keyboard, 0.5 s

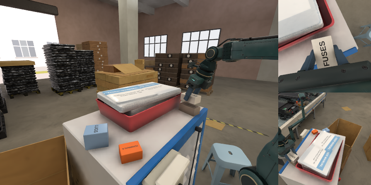R 252 202 584, -21 93 31, 83 0 55, 49. Camera 1412, 0 29 96, 100 0 0

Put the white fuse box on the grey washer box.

> a1 f16 s3 e1 x10
